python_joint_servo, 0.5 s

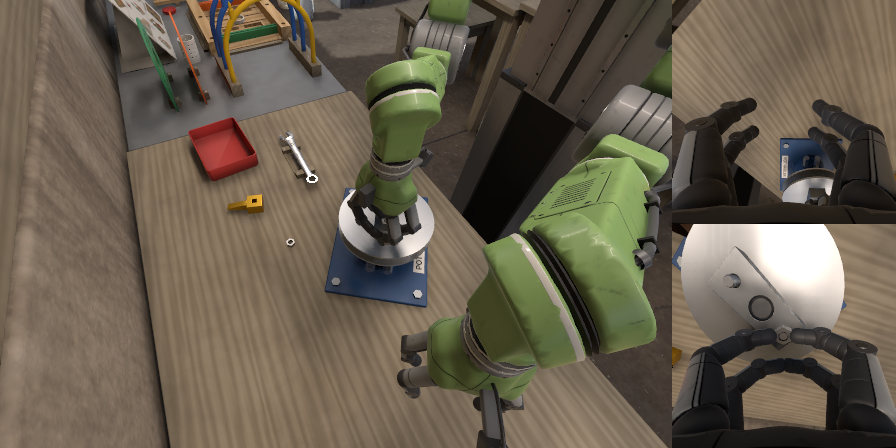R joints -40 7 13 91 121 146 60, 399 66 936, 0 0 -100, -20 98 0, 12, tips 19 -14 130, 18 14 131, -18 6 130, -18 -6 130. L joints 17 -14 59 63 127 139 -109, 469 317 976, 0 0 -100, 78 -63 0, 62, tips 18 39 147, 18 -39 146, -18 -39 146, -18 39 146. Torso joints 834. Base. Camera 631 332 1416, -29 -52 -80, -88 48 0
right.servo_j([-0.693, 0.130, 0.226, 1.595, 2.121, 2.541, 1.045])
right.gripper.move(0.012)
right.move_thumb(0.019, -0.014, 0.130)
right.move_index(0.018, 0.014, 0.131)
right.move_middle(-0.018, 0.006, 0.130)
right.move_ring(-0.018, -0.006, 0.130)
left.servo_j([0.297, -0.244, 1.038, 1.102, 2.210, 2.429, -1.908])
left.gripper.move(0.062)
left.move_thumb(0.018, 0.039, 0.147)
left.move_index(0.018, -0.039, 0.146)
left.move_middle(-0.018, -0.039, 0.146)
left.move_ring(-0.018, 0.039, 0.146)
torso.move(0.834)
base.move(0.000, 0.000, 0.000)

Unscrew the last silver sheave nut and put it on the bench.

right.servo_j([-0.736, 0.062, 0.363, 1.505, 2.152, 2.501, 0.035])
right.gripper.move(0.000)
right.move_thumb(0.019, -0.009, 0.127)
right.move_index(0.018, 0.005, 0.126)
right.move_middle(-0.018, -0.001, 0.125)
right.move_ring(-0.018, 0.001, 0.125)
left.move_index(0.018, -0.039, 0.147)
left.move_middle(-0.018, -0.039, 0.147)
left.move_ring(-0.018, 0.039, 0.147)
